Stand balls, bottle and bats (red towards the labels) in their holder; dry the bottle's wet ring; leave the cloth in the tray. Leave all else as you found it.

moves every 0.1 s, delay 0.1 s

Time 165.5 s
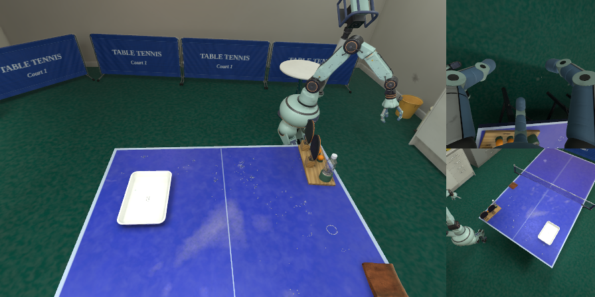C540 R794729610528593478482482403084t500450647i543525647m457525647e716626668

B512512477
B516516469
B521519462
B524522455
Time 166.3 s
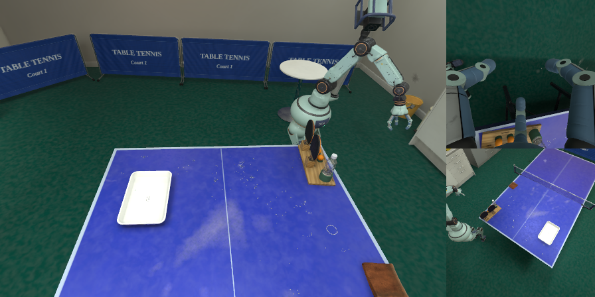C540 R795728586523593473464482408084t500450647i543525647m457525647e732626656

B538533430
B539534427
B540535426
B541535425
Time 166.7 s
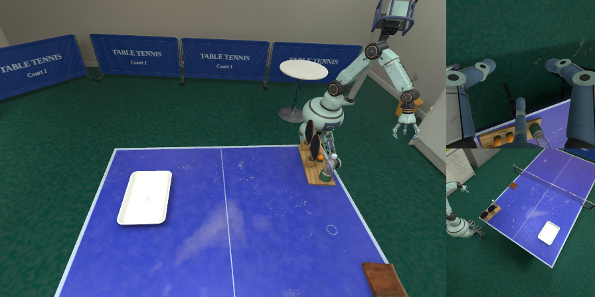C540 R791729557516593468444482419084t500450647i543525647m457525647e745626642

B542536424
B541535425
B540534426
B538533430
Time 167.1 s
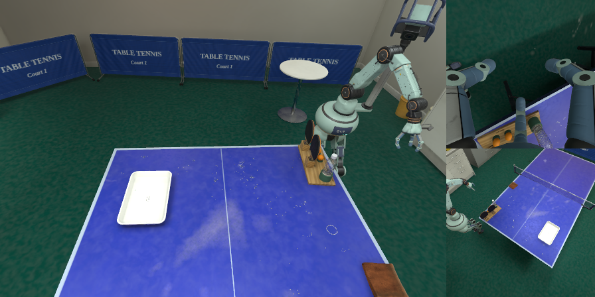C540 R780729530509593465427482434084t500450647i543525647m457525647e755626623

B536532433
B534530436
B532528441
B529526447
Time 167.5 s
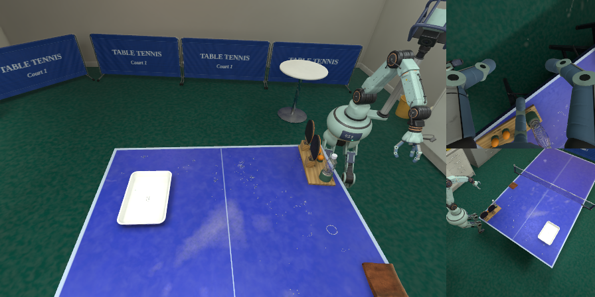C540 R766729509501593464415482451084t500450647i543525647m457525647e760626606

B525523453
B521519459
B518516466
B514513474
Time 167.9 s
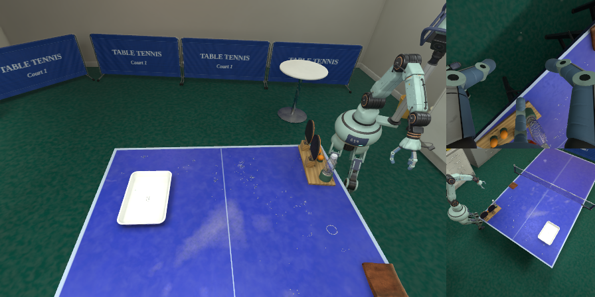C540 R753729495496593465409482464084t500450647i543525647m457525647e761626592

B510509482
B505505489
B503503495
B506504496
